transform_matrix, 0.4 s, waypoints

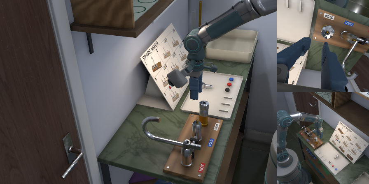R 443 222 155, -1 1 -100, -50 86 2, 37. Base. Camera -363 1015 924, 70 -45 -55, -58 -81 -8
matrix: -0.864 -0.503 -0.014 0.443 -0.503 0.864 0.010 0.222 0.008 0.016 -1.000 0.155; gripper: 0.037
base: 0.000 0.000 0.000

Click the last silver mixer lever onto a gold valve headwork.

matrix: -0.864 -0.504 0.000 0.541 -0.504 0.864 -0.003 0.104 0.001 -0.003 -1.000 0.129
